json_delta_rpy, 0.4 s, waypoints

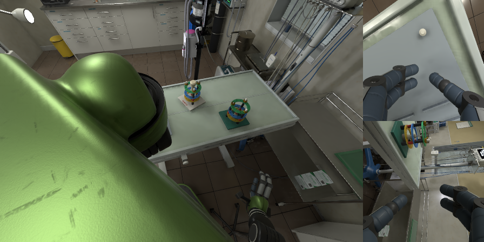R 407 -71 198, 90 41 -17, 16 7 99, 49, tips 0 -34 145, 12 33 146, -12 33 146. L 211 861 80, -3 -3 -100, 84 55 -4, 16, tips 0 17 146, 12 -16 147, -12 -16 146. Base. Head 52 57. Camera 74 58 812, 34 43 -84, 79 -62 0

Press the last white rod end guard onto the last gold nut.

{"right": {"position": {"x": -0.1, "y": -0.1, "z": 0.0}, "thumb": {"thumb_x": 0.0, "thumb_y": -0.3, "thumb_z": 0.0}, "index": {"index_x": 0.0, "index_y": 0.3, "index_z": 0.0}, "middle": {"middle_x": 0.0, "middle_y": 0.3, "middle_z": 0.0}}, "left": {"position": {"x": -40.1, "y": 53.4, "z": -29.0}, "rotation": {"roll": 0.6, "pitch": 0.1, "yaw": 7.6}, "thumb": {"thumb_x": 0.0, "thumb_y": 0.3, "thumb_z": 0.0}, "index": {"index_x": 0.0, "index_y": -0.3, "index_z": 0.0}, "middle": {"middle_x": 0.0, "middle_y": -0.4, "middle_z": 0.5}}, "base": {"forward": 0.2, "left": 0.0, "turn_left": 0.0}}
